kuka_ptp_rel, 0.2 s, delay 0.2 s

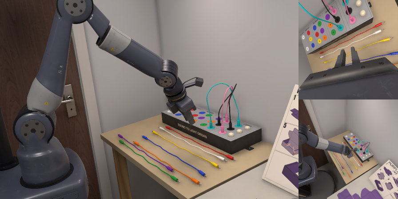R joints 10 33 96 35 32 -36, 567 -22 133, 43 23 -87, 3 -97 -24, 20. Torso joints 535. Base. Camera 61 -956 554, 34 89 -30, 91 -39 -11

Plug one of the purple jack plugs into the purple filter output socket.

PTP_REL {A1 -2.41, A2 -0.42, A3 1.10, A4 -0.56, A5 4.18, A6 13.01}
